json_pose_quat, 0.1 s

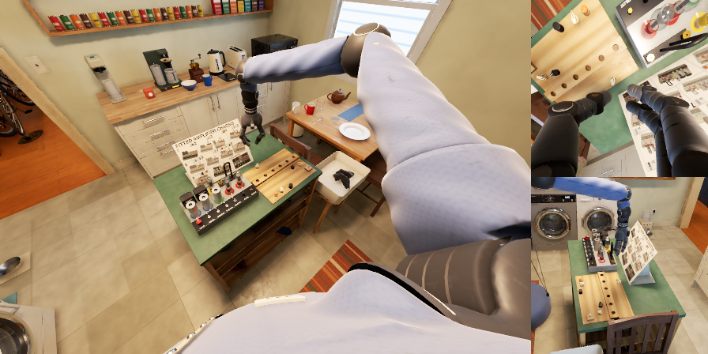R 932 -180 1094, -1 1 -100, 22 98 0, 24, tips 0 -24 177, 15 22 178, -15 22 178. Base. Head -17 49. Camera 149 -13 1713, 62 -20 -76, -29 -96 1
{"arm": {"position": [0.932, -0.180, 1.094], "rotation": [0.005, -0.112, -0.994, -0.003], "gripper": 0.024, "thumb": [0.000, -0.024, 0.177], "index": [0.015, 0.022, 0.178], "middle": [-0.015, 0.022, 0.178]}, "base": [0.000, 0.000, 0.000], "head": [-0.294, 0.847]}

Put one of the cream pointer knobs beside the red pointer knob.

{"arm": {"position": [0.956, -0.206, 1.056], "rotation": [-0.001, -0.133, -0.991, -0.002], "thumb": [0.000, -0.025, 0.176]}}
